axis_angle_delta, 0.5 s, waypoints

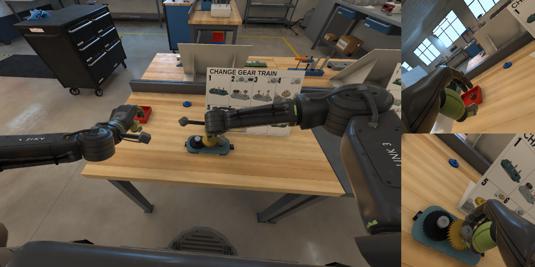R 504 -3 74, 0 1 -100, 100 -2 0, 16, tips 9 29 124, 22 59 125, 4 60 125, -12 54 121, -27 56 110. L 474 264 173, 50 4 -86, -86 -7 -50, 34, tips 15 -22 124, 23 -72 126, 6 -72 126, -10 -41 66, -21 -39 59. Base. Head 4 50. Camera 98 7 574, 64 4 -77, 7 -100 0

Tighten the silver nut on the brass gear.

right position: 0.0 0.0 0.0; rotation: -0.54 0.53 -0.65 0.4; gripper: 0.1; thumb: 2.0 5.3 -3.5; index: -0.2 -2.9 -1.6; middle: 0.1 -1.8 -1.0; ring: 0.0 0.1 0.0; little: 0.0 0.0 0.0
left position: 0.1 0.0 0.0; gripper: 3.4; thumb: 0.0 0.1 0.0; middle: 0.0 -0.1 0.0; ring: 0.0 0.0 0.0; little: 0.1 0.0 -0.1
base: 0.0 0.0 0.0
